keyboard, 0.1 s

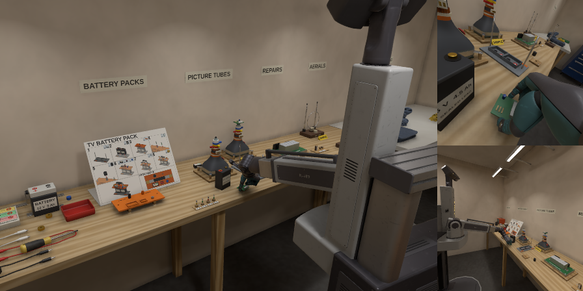R 149 785 1494, -26 95 19, 60 0 80, 25, tips 15 14 122, 16 75 123, 6 34 82, -8 30 74, -17 30 65. Base. Camera 1603, 1 35 94, 100 -2 0

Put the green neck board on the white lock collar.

> x15 middle -1 -1 0 ring 0 0 -1 little 0 0 -2
